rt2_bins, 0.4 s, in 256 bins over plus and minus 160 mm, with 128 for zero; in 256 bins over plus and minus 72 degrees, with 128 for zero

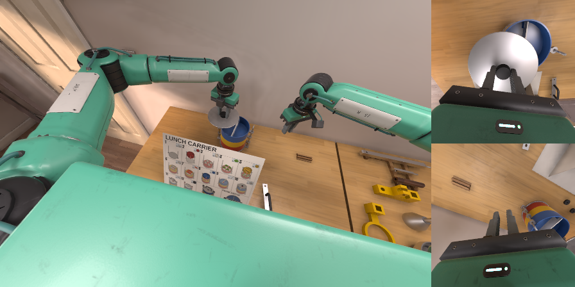R 572 -188 251, 0 0 -100, -53 85 0, 16. L 605 100 244, -1 0 -100, -31 -95 0, 31. Base. Camera 125 17 742, 52 13 -84, 25 -97 0

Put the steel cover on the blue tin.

0 128 127 128 128 128 128 218 139 84 119 128 128 142 255 128 128 128
